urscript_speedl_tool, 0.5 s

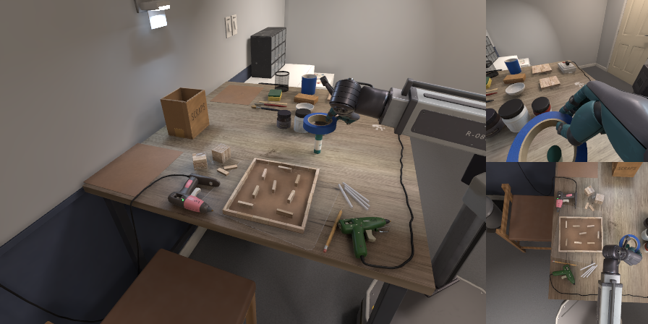R 294 421 867, -29 78 56, 88 0 47, 11, tips 16 31 122, 24 56 122, 7 57 123, -8 29 64, -17 31 56. Camera 549, -3 56 83, 100 5 0

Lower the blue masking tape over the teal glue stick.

speedl(in_tool([-0.060, 0.017, 0.046, -0.04, 0.00, 0.07]), a=5)
rq_move(255)
set_thumb([0.000, 0.000, 0.000])
set_index([0.000, 0.000, 0.000])
set_middle([0.000, 0.000, 0.000])
set_ring([0.000, 0.000, 0.000])
set_little([0.000, 0.000, 0.000])
